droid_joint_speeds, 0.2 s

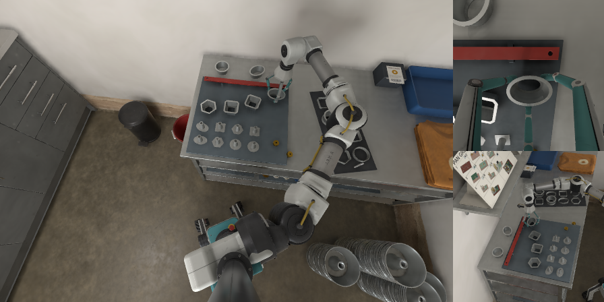R joints 108 61 -105 56 -83 89 -35, 624 -526 42, 0 0 -100, -87 -50 0, 60, tips 0 -35 199, 32 18 199, -33 19 200. Torso joints 276. Base. Camera 117 -33 914, 33 -13 -93, -38 -92 0

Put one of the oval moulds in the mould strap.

[0.25, 0.00, 0.06, -0.07, -0.04, 0.34, 0.34, 0.74, 0.000, 0.000, 0.000, 0.000, 0.000, 0.000, 0.000, 0.000, 0.000, 0.000, 0.000, 0.000, 0.00]
